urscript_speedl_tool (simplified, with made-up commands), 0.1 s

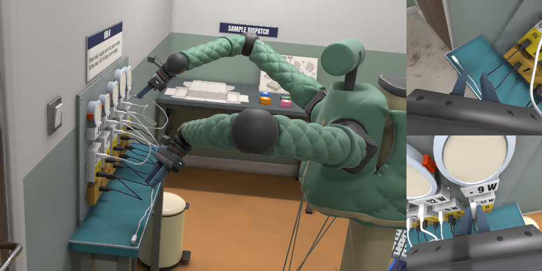R -224 530 1984, -70 71 3, 6 1 100, 12. L -119 685 1459, -57 71 -42, -60 -1 80, 28. Base. Camera 1591, 3 33 94, 100 -8 0

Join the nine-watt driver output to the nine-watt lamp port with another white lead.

right: speedl(in_tool([0.018, 0.003, 0.025, 0.00, 0.00, 0.00]), a=5)
right: rq_move(255)
left: speedl(in_tool([0.004, -0.012, 0.026, 0.19, 0.00, -0.18]), a=5)
left: rq_move(204)
set_base([0.000, 0.000, 0.00])
